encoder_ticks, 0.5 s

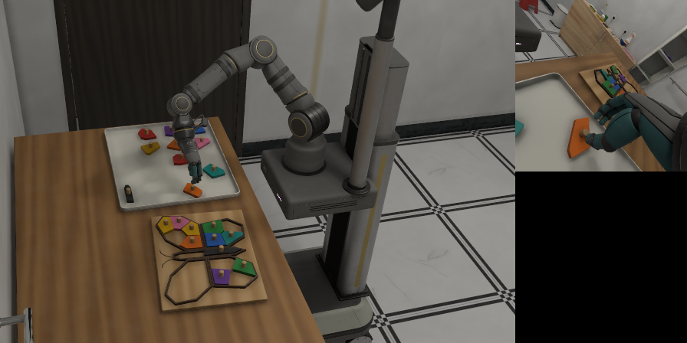R joints 58 45 70 102 -5 59 -87, 444 74 863, 0 1 -100, -8 100 1, 25, tips 13 20 104, 20 58 105, 5 58 105. Torso joints 446. Base. Camera 794 1642 2053, -27 -76 -59, -96 29 6
2705,2556,2849,3208,1995,2718,1058,25,13,20,104,20,58,105,5,58,105,446,0,0,2048

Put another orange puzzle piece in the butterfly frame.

2695,2571,2831,3215,1983,2700,1053,25,13,20,104,20,58,105,5,58,105,446,0,0,2048
